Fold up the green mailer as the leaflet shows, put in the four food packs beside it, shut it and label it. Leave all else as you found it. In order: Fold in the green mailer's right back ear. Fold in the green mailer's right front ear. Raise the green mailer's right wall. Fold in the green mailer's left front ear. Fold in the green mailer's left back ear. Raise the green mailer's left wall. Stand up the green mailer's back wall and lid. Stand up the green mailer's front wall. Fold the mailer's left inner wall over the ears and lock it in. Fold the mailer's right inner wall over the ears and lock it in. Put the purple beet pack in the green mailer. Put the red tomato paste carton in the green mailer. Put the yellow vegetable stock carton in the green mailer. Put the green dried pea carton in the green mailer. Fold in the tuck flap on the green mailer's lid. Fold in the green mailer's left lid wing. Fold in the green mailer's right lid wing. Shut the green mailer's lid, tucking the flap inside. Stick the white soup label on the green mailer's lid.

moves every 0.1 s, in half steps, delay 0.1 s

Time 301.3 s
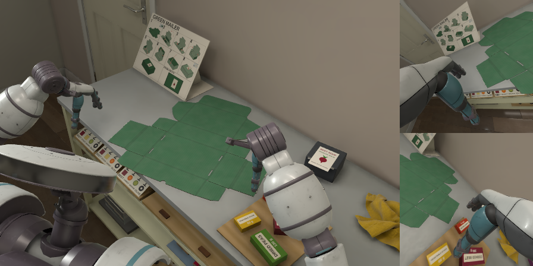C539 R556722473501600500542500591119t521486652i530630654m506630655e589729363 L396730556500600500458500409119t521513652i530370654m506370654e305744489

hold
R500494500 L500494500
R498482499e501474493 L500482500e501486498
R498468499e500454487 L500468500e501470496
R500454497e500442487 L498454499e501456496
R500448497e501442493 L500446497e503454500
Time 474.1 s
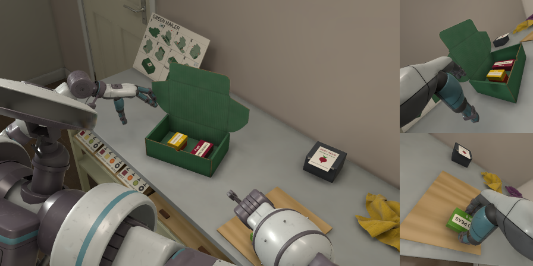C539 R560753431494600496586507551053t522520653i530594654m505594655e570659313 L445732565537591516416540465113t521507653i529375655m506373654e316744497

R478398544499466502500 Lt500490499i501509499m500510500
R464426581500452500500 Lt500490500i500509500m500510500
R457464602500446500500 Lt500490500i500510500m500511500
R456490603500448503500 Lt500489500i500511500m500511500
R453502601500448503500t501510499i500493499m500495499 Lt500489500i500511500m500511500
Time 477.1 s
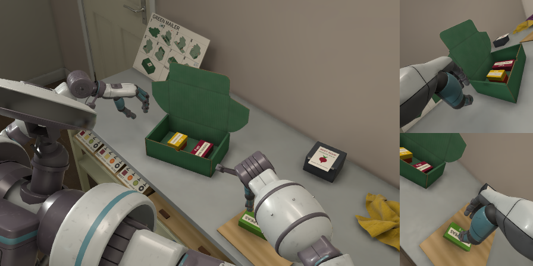C539 R551736457500600498550502587056t521520654i529597655m506597655e576679325 L445732565537591516416541465031t521468653i530417654m506416655e316744497

R511534486503508500500t500489500i500510500m500510500
R505532494
R500522497500502500500
hold
hold
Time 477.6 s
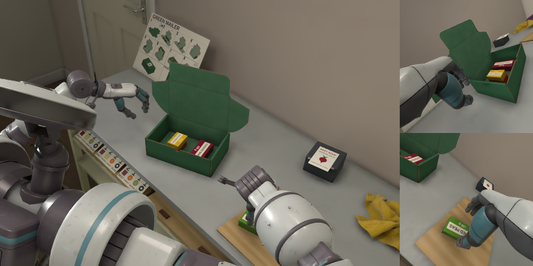C539 R554744454500600500556500583083t521506654i530610655m505610655e575674322 L445732565537591516416540465031t521468653i530417654m506416655e316744497

hold
R499518494
R499538492
R498548493
R498548496
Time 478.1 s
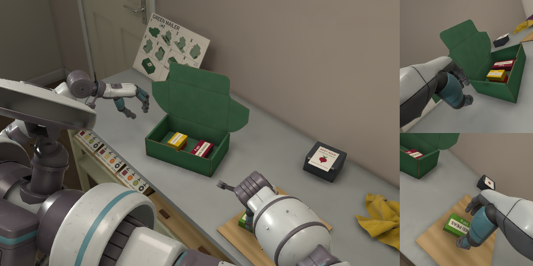C539 R554750452500600500556500583084t521506654i530610655m505610655e575674322 L445732565537591516416541465031t521468653i530417654m506416655e316744497

R500546497
R500536500
R499522502
R500508500
hold
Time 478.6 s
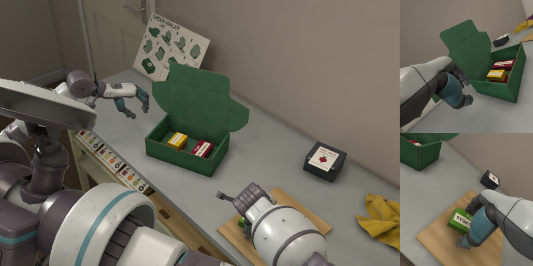C539 R553759452500600500556500583084t521506654i530610655m505610655e576678323 L445732565537591516416540465031t521468653i530417654m506416655e316744497

hold
R500500500m500498500
R500502500t500504500i500496500m500495500
hold
Rm500495500
Rt500503500i500496500m500495500
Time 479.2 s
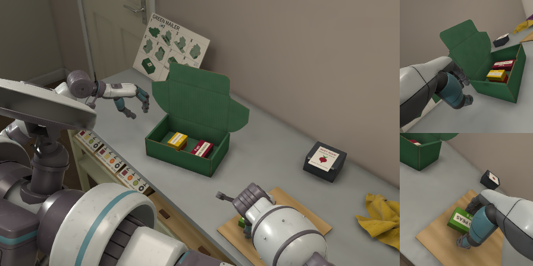C539 R554759452500600500556500583078t521508654i530607655m506606655e575678323 L445732565537591516416540465031t521468653i530417654m506416655e316744497

Rt500503500m500495500
Rt500503500i500496500m500495500
Rt500503500i500496500m500495500
Rt500503500i500496500m500495500
Rt500504500i500495500m500500499
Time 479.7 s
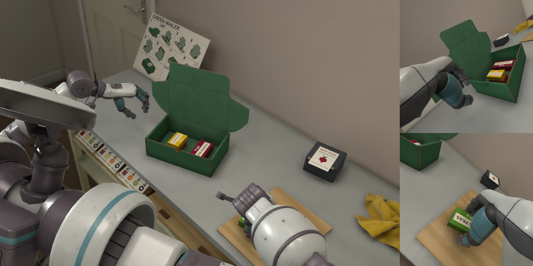C539 R554759452500600500556500583067t521512654i529602655m506599655e575678323 L445732565537591516416540465031t521468653i530417654m506416655e316744497

Rt500504500i500495500m500501500
Rt500504500i500495500
Rt500504500i500494500
Rt500504500i501500500
Rt500500499i500499500m500499500
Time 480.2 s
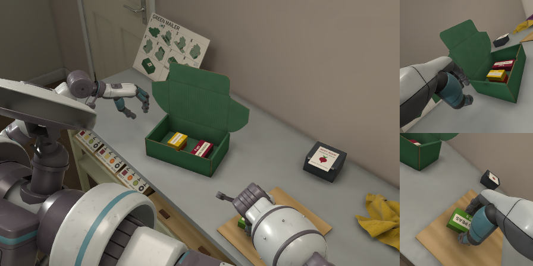C539 R554759452500600500556500583058t521518654i529595655m506599655e575678323 L445732565537591516416540465031t521468653i530417654m506416655e316744497

Rt501504499i500496499m500498499
Rt501508499i500492499m500497499
Rt501512499i500491498m500496499
Ri500492499
Rt501512499i500490499m500497500
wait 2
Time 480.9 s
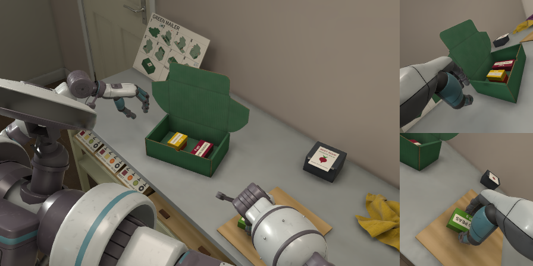C539 R554759452500600500556500583053t521520653i530593655m506595654e575678323 L445732565537591516416540465031t521468653i530417654m506416655e316744497

hold
R500476500 L500498500
R500446500500496500500
R499412502500492500500
R495392509500488500500
R480398538500474500500
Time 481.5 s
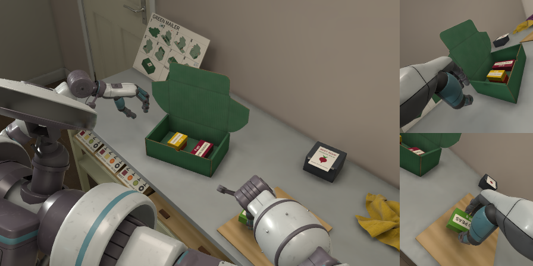C539 R554749452500600500554500584053t521520653i530593655m506595654e575673321 L445732565537591516416540465031t521468653i530417654m506416655e316744497

R465422569500460500500
R459458587500454500500e524630586
R458486594500452500500e520626603
R451498599500450500500
R445500604500448500500
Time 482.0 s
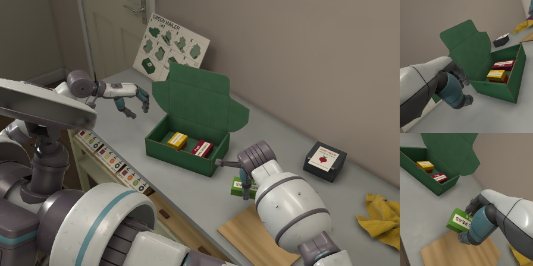C539 R545731469501600500522500598053t521520653i530593655m506595654e579693336 L445732565537592516416540465031t521468653i530417654m506416655e316743497

R443500610502444501500
R443500616502442501500
R443502616500442500500
R440500616500442500500
R440498616503442500500
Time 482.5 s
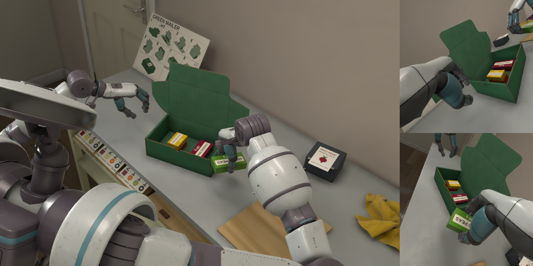C539 R529732499500600499470501595053t521520653i530593655m506595654e576717376 L445732565537592516416540465031t521468653i530417654m506416655e316744497

R440498616503442500500
R443504613501442498500
R444514612500442500500
R454534593502448501500
R470562560503460500500
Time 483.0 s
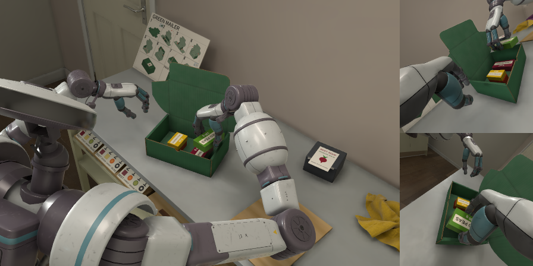C539 R513733530500600499424501565053t521520653i530593655m506595654e563722417 L445732565537592516416540465031t521468653i530417654m506416655e316744497

R489576527503476500500
R498566506501486498500e489520501
R501550498501494498500e498514493
R501536498
R500526500
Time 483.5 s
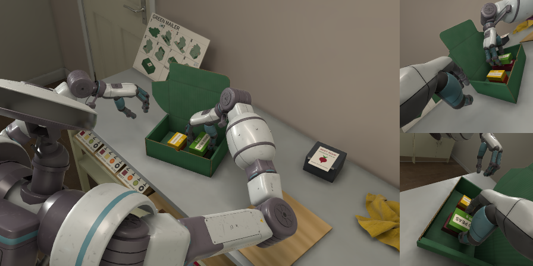C539 R509749539500600500411500546053t521520653i530593655m506595654e556726426 L445732565537591516416540465031t521468653i530417654m506416655e316744497

R500512500
Rt502512499i499491498
hold
hold
hold
hold
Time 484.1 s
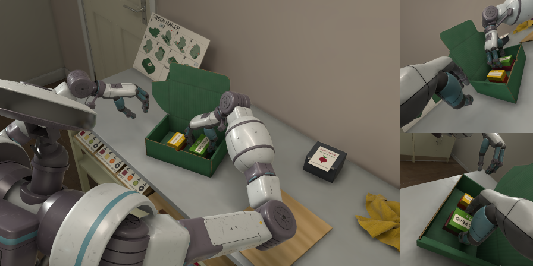C539 R509752539501600500411500546053t521520653i530593654m506594654e556727425 L445732565537591516416541465031t521468653i530417654m506416655e316744497

L503500502
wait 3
Rt502506500i500495500
R501506498t500501500i500499500m500499500
Rt500499500i500501500m500501500
hold
Ri500501500m500502500
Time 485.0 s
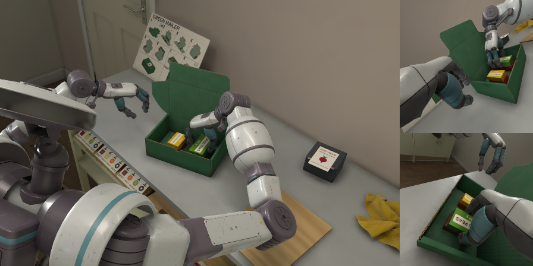C539 R509752539501600500411500546055t521519653i530594655m506595654e556727425 L445732565537591516416541465031t521468653i530417654m506416655e316744497

R500500500t500499500i500501500
R500484500t500495500i500505500m500505500
R500464500t500491500i500511500m500508500
R500440500t500493500i500509500
R500426500t501497500
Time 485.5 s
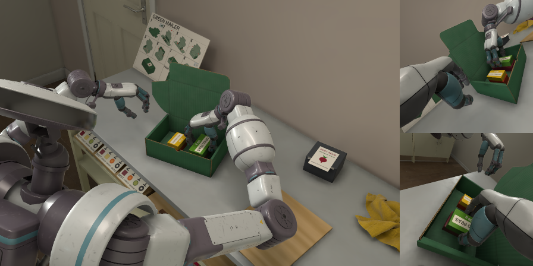C539 R509749539501600500411500546066t521514653i530600655m505601654e556726425 L445732565537591516416540465031t521468653i530417654m506416655e316744497

R500432500
R502450501
R500474500 L500500500
hold
hold
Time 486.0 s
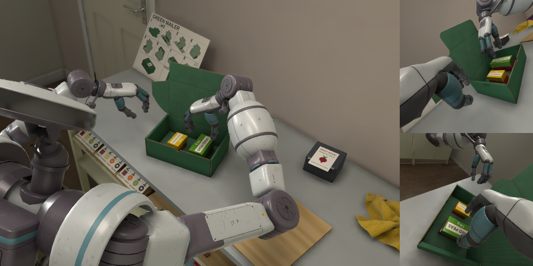C539 R509734539501600500412500547073t522511653i530605655m505604654e557720429 L445732565537591516416541465031t521468653i530417654m506416655e316744497

hold
R522498497t500505500i500497500m500497500 L516480490498496503500
R551494494500498503500t500508500i500493500m500493500 L536458477497490508500
R581492488501498506500t500511500i500490500m500490500e520486475 L557432464496484512500
R595498486501498506500t500511500i500489500m500489500e522486469 L573416453493480515500
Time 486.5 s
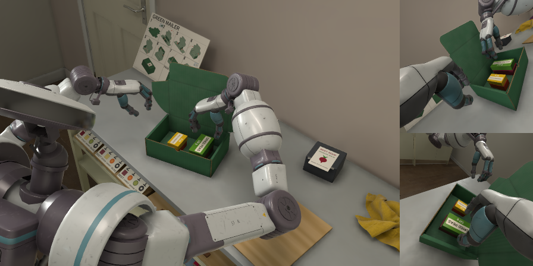C539 R515733538499600500411499546063t522516653i530600655m505599654e558720428 L450726562533593515416537460031t521468653i530417654m506416655e320743501

R576520489502500504500t500510500i500489500m500489500 L578406450492478517500
R543548494t500509500i500489500m500490500 L578406450489478517500
R517552498t500508500i500495500m500496500 L576404456490476515500
R504540501t500503500i500496500m500497500 L574398462494474513500
R500536500t500499500i500499500m501500500 L571394472495468509500
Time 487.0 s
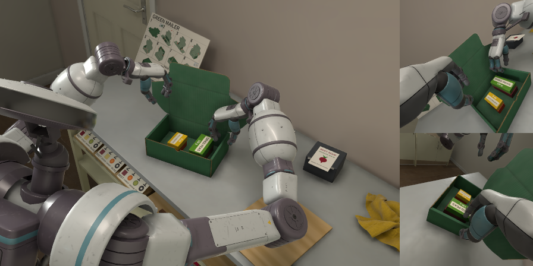C539 R530741536496600501411496546034t522531653i530585655m506586654e561721421 L470701550517598512423521440031t521468653i530417654m506416655e351730520

R500532497t500504499i500495499m500497500 L569390484498462506500
R498520499t500501500i500499500m500499500 L571394501499460504500
Rt500504500i500498500 L573404520500460503500e613396521
Rt499500500i500502500 L577438551502466501500e570398518
Ri500501500 L578474575503474500500e549424509
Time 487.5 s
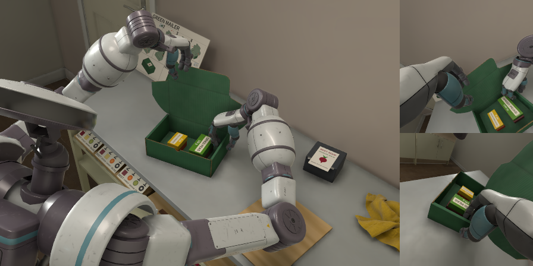C539 R530747536497600501411497546029t522533653i530582654m506584654e560723420 L489674550509599514448516416031t521468653i530417654m506416655e385705530

L564500577501484498500e541460500
Rt500499500 L547510560501492498500
L524510534
hold
L498502503502500497500
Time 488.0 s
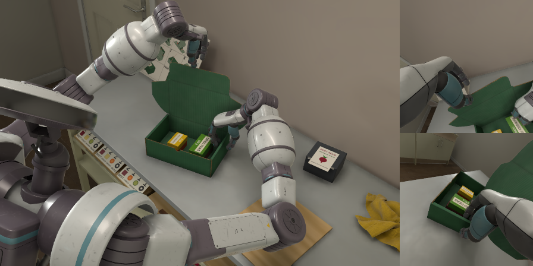C539 R530747536497600501411497546031t521532653i530584654m506584654e561723420 L502673565506599515458516411031t521468653i530417654m506416655e396693531

hold
hold
hold
L500502500
hold
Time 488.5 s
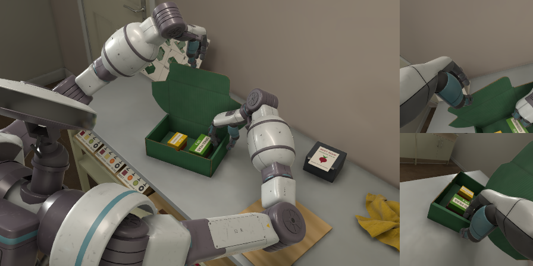C539 R529746536497600501411497546031t521532653i530584654m506584654e561723420 L501673565507598516458518411031t521468653i530417654m506416655e395694531

hold
hold
L500502500
hold
hold
Rt500503500i500497500m500497500 L500508500
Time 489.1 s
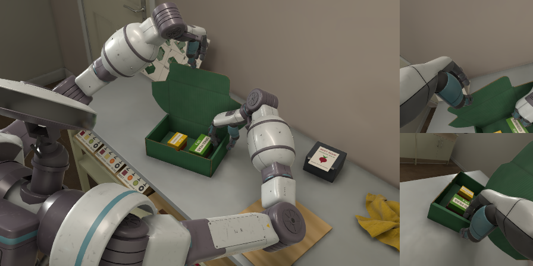C539 R529746536497600501411497546031t521532653i530584654m506584654e561723420 L501673565508598516458518411031t521468653i530417654m506416655e395694531

R498500499502500501500t500505500i500495500m500496500 L500516500
Rm500496500 L499522502
Rt500504500i500495500m500496500 L497522500
Rt500504500i500495500m500496500 L498522499
Ri500495500m500496500 L500520500
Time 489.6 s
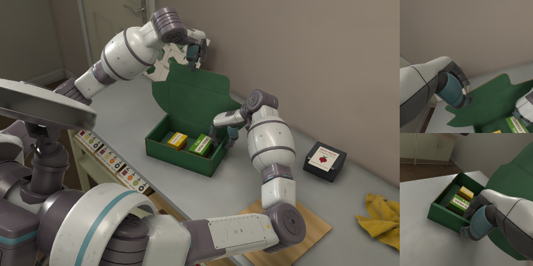C539 R529747536496600502411496546021t521537653i530578655m506579654e561724420 L501677565508598516458518411031t521468653i530417654m506416655e394697531

Rt500504500i500495500m500495500 L500520500
Rt500504500i500495500m500495500 L500522500
Rt500504500i500495500m500495500 L500522500
Rt500499500i500495500m500495500 L500520500
Ri500499500m500495500
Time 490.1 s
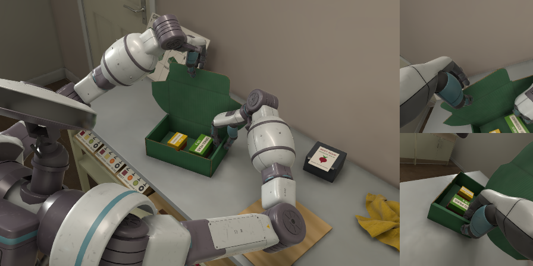C539 R529746536496600502411496546008t522542653i530570655m506572654e561724420 L501683565507598516458518411031t521468653i530417654m506416655e393701530

Rt501513496i500492497m500497498
Rt503527490i499485493m501494496 L501500498
Rt504537485i499478490m501491495
Rt504534485m501490495
R500500500
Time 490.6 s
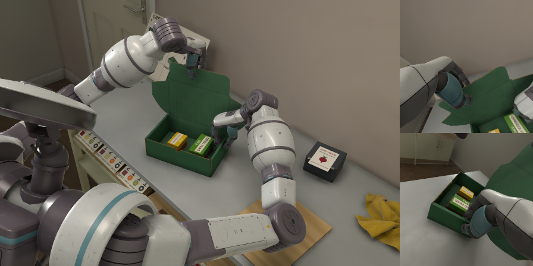C539 R529747536496600502411496546004t522545652i530568654m506570654e561724420 L501685565507598516458518411031t521468653i530417654m506416655e392702530

hold
Rt503533486m500489495
L500498500
hold
L500498500
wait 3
R498506499t503530488i496480491m500490495 L500502500t500496500i500502500m500504500
R498512499t503527489i496481491m500491495 L500502500500502500500t500494500i500504500m500505500
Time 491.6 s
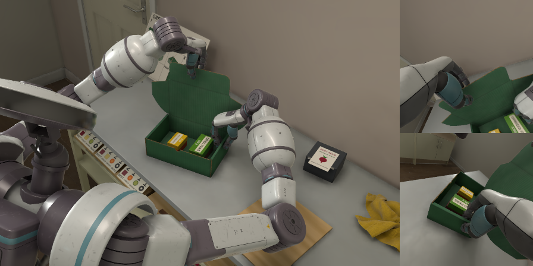C539 R529747536496600502411496546003t522545653i533568654m506570654e561724420 L501684565507598516458518411031t522468653i530417654m506416655e392702530

R498516499t503525490i497482492m500492496 L500502500m500505500
R500520500t504524491i500483493 Lt500495500i500504500m500505500
R502524501t504523491i500484493 Lt500495500i500504500m500505500
R502526501t504523492m501493497 Lt500495500i500504500m500505500
R500526500498500499500t502523492i499485494 Lt500495500i500504500m500505500
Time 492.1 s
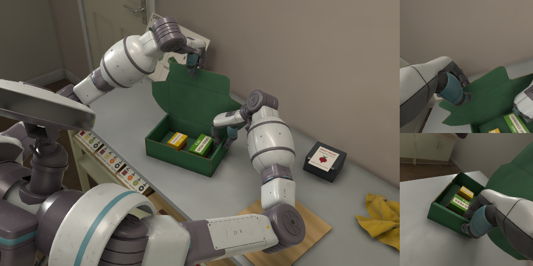C539 R529747536496600502411496546004t521545652i529568654m506570654e560724420 L501684565508598516457518411015t522459653i530423654m506425655e392702530

Rt503522492 Lt500495500i500504500m500505500
L502504504t500495500i500504500m500506500
Lt499495500i500504500m500506500
Lt499495499i500504500m500505499
L502502501503500500500t500500499i500505500m500500499
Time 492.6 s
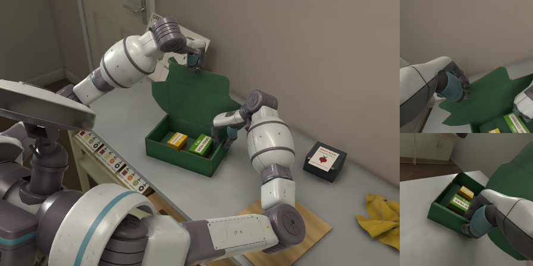C539 R529747536497600502411496546004t521545652i529568654m506570654e560724420 L501684565508598516457518411002t522453654i530429654m506432655e392702530

L494506488512500494500i500505500
L486508473526500487500t500499500i500503500m500502499
L480514464535500482500t501489497i500504498m500505498e443540498
L478520460539500480500t502481494i499509496m500507498e438546494
L480530461539500480500t502476490i499514493m501509496e436552490
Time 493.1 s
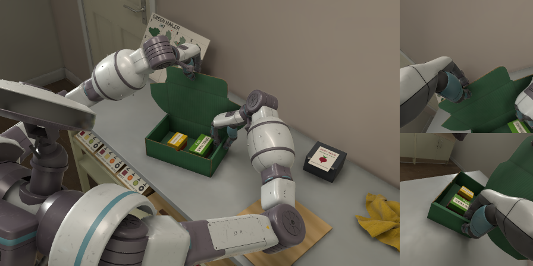C539 R529747536497600503411496546004t521545652i529568654m506570654e560724420 L498685559517592536460540417000t522452653i530432655m506432655e384708530

L482538462539500480500t502478491e437556486
L484548469539500480500t502479492e439560480
L487556474538500482500e440562475
L491562483534500483500i500515494e447560473
R502526501 L495560491530500485500e456554475
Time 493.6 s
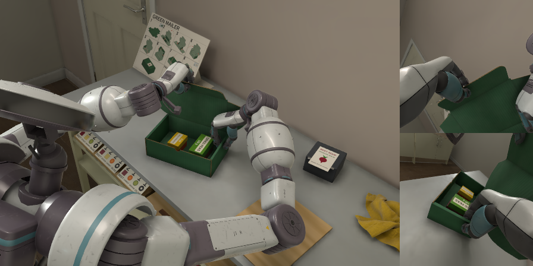C539 R529747536497600503411496546004t521545652i529568654m506570654e560724420 L493691549532567567471574439000t522449652i529432654m506432654e369721525

L500540500517500491500
hold
Lt502477491i499513495m500508497
hold
R502504504500500500500
hold
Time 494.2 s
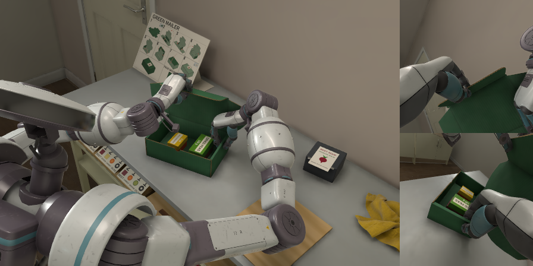C539 R529747536497600503411496546004t521545652i529568654m506570654e560724420 L493695548535557574475582449000t522450653i529432654m506432654e363728522

L502510507
hold
R500502503
hold
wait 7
Rt501514495i500490496m500496498 L502532504501500498500t502485494i500509497m500505498
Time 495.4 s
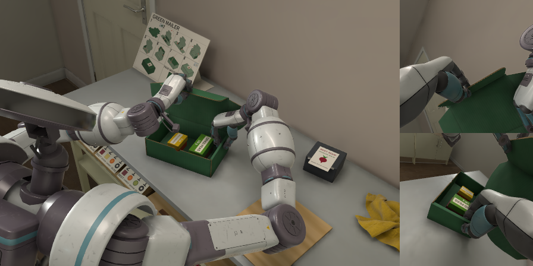C539 R529747536497600503411496546004t522545652i529568654m507570654e561724420 L493696548535557574475582449000t522451653i529432654m506432654e363728522

Rt500503499i500498499m500499499 L502556504505500497500t500496499i500502500m500501500
Rt500499500i500501500m500501500 L504568511509500495500t500501500i500499500m501500500e478534480
L506562515508500496500m500501500e480526484
R502506501i500501500m500501500 L499528504497500500500i500500499m500503499e491508495
R500510500t500500499i500501500m500501500 L489488491488500506500t500495498i500501499m500504498e499488507
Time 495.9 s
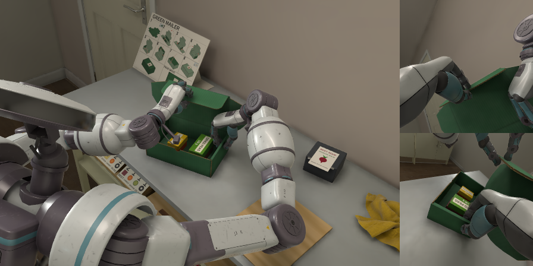C539 R529747536497600503411496546008t521542653i530570654m506571654e560724420 L493705549537550579478587456011t521458655i529429655m506426656e359734519

R500504497t500497500i500504500m500504500 L476454488480504509500t500496498i500499499m500503498e498466519
R498492499t500492500i500511500m500509500 L467436494474508513500t500503498i500494499m500498498e489448527
R499470502t500489501i500514500m500511500 L453428501472512513500t499509499i500489500m500492499e472434529
R494450501499504502500t500493500i500509500 L444430509470516512500t500512500i500487500m500488499e453430524
R475444496498520503500t500497500 L425454533471518508500t500512501i500489501m500489501e407444508
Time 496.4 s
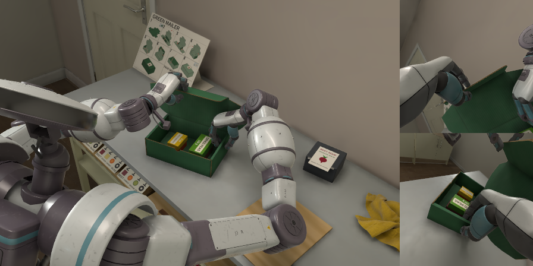C539 R529745536497600503411496546025t521535653i530580654m506580654e561724420 L487694546536565567469576443016t521459652i529422654m506423654e356725523

R452452493496538505500 L408482557472520500500t500512501i500490501m500490501e365458487
R433470490495552506500 L399500573471520498500t500511500i500490500m500490500e346462472
R425486491497558508500m499500500 L399504578473520496500t500511500i500490500m500490500e352460461
R426494490497560508500 L414514585470522496500t500509500i500492500m500491500e373458460
R428494488497562508500 L432532592467524497500i500496500m500495500e402462465
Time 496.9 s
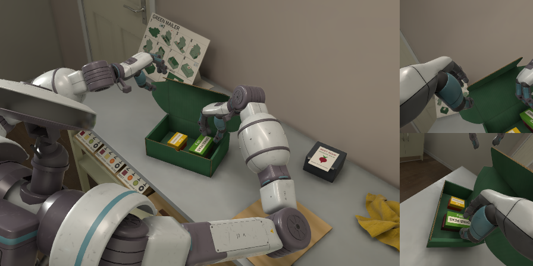C539 R516734534493600501434495575031t521532653i530584654m506584654e563724415 L463689559545580541456559433052t521477653i529404655m506406654e324712519

R425496489495562509500 L461552600465526495500i500499500
R425494491497562510500 L489564601465524495500
R425496491497560508500 L504560585471518498500
R426496490497560508500 L507546562480514499500
R426494487497562508500 L503526531490508500500
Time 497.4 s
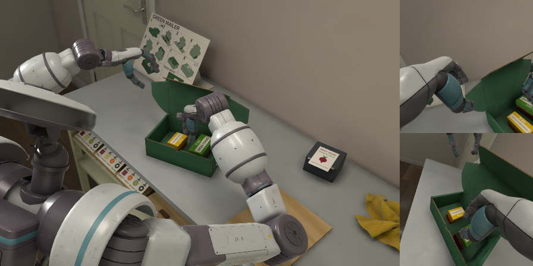C539 R496733531487599503485495599031t521532653i530584654m505584654e561729414 L455701581552585505442540429062t521483653i529400655m506401654e313707516

R426496487497560508500
R441506491496546505500
R461520494496530502500
R481520498496516502500
hold
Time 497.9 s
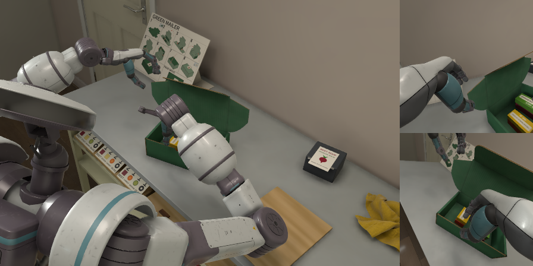C539 R479734528484598508531498595031t521532653i530584654m505584654e550736425 L455704584553585500440537429062t521483653i529400655m506401654e315708517

R500502500500500500500
hold
R500504500i500499500m500499500 L499502502t500498500i500502500m500501500
R503520500t500503500i500496500m500496500 L502516504497500500500t500494500i500505500m500505500
R503538500501498498500i500496500m500496500 L505528504493502502500t500491500i500508500m500508500
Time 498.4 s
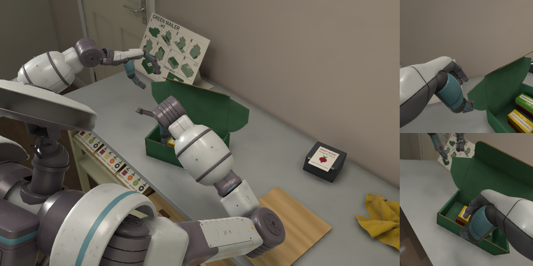C539 R478735528484598507534498594031t521532653i530584654m505584654e549737425 L455705585552585500440537429061t521483653i529401655m506401654e315708517

R501544498t500503500i500495500m500496500 L506536505493502505500t500489500i500510500m500510500
R500540500t500503500i500495500m500496500 L506536505495502503500t500490500i500511500m500511500
R500528500i500495500m500496500 L506536505496502502500t501494499i500505499m500502500
R498516499t500503500i500495500m500496500 L506536502t500502500i500501500m500500501
R498508499i500495500m500495500 L506536502t500501500i500502500m500502500
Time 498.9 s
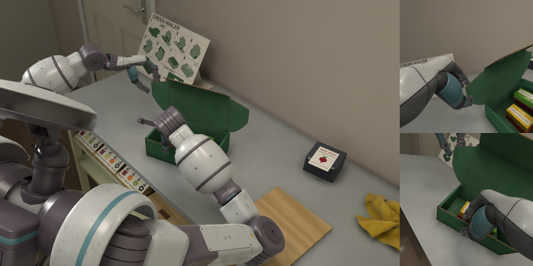C539 R479745528485598508533498594019t522537653i530576655m505577654e549741421 L456714586550586495438532428034t522469653i529415655m506414654e318711517

R500504500t500503500i500495500m500495500 L506538502t500496499m500502499e502508497
Rt500503500i500495500m500495500 L508536503499500502500t501481496i500512497m500507498
Rt500503500i500495500m500495500 L508532503t500499500i501500500m500502500
Rt499503500i500499499m500495500 L504522501500500500500t500497500i500503500m500502500
Rt499503500i500500499m500495500 Lt499508502i500495501m500498501
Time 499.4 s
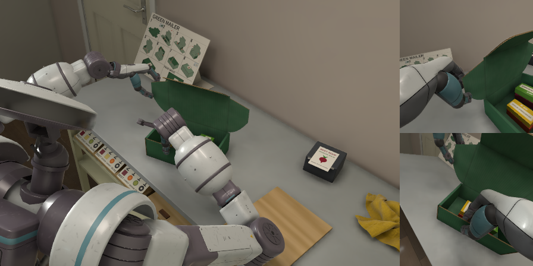C539 R479746528485598508533498594008t522541653i530570655m505570654e549742420 L458723586550587494437531428020t522460651i530422653m506418654e319714516

Rt500503501
Rt500504501m501500500
Rt500505500i500501500
Rt500506499m500500499
Rt500502499m500498499
